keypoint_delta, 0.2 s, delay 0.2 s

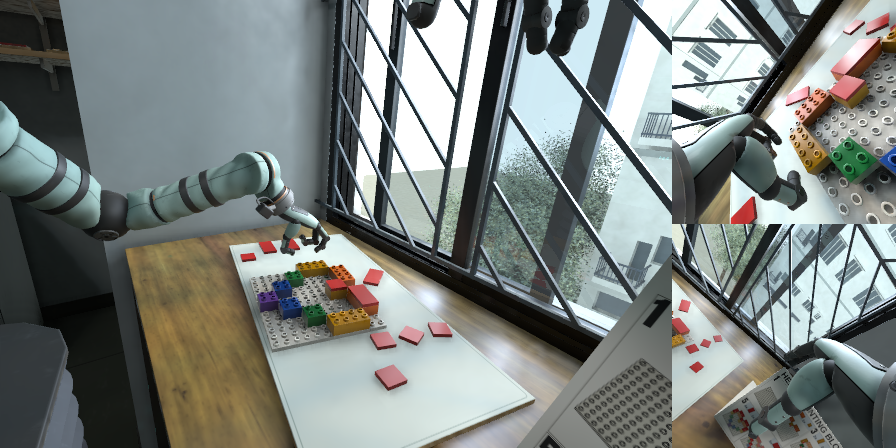R 83 -47 211, 0 100 0, 88 0 48, 81, tips 13 -10 103, 18 89 104, 3 90 105. L -51 304 665, 0 100 1, -92 0 -38, 27, tips 13 -12 91, 13 -67 92, 6 -36 62. Camera 356, 2 33 94, 100 -5 0

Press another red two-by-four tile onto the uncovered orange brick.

R500500500500500500500501500t500500500 L440501570496499498504499502t500500500i500501500m500500500
